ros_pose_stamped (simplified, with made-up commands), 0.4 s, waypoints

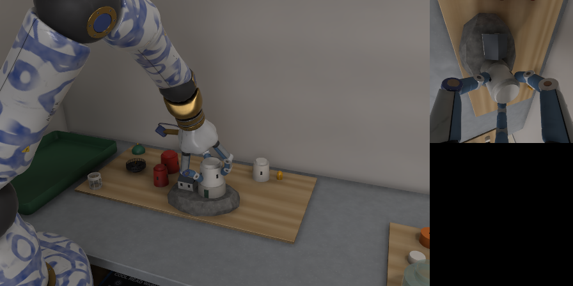R 503 -177 100, 35 -9 -93, 80 -50 35, 50, tips 0 -31 145, 29 18 146, -29 18 146. Base. Camera -252 -512 571, 83 35 -44, 38 -92 -2
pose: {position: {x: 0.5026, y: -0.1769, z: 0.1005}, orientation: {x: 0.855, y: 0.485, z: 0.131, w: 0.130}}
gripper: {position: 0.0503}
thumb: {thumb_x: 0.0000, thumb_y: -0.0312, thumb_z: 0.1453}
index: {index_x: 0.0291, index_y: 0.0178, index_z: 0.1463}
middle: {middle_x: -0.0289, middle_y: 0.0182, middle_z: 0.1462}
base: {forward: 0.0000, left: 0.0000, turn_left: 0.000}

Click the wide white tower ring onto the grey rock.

pose: {position: {x: 0.5022, y: -0.1767, z: 0.1024}, orientation: {x: 0.854, y: 0.485, z: 0.133, w: 0.132}}
gripper: {position: 0.0611}
thumb: {thumb_x: 0.0000, thumb_y: -0.0382, thumb_z: 0.1460}
index: {index_x: 0.0346, index_y: 0.0207, index_z: 0.1463}
middle: {middle_x: -0.0345, middle_y: 0.0211, middle_z: 0.1462}
base: {forward: 0.0001, left: -0.0001, turn_left: 0.000}
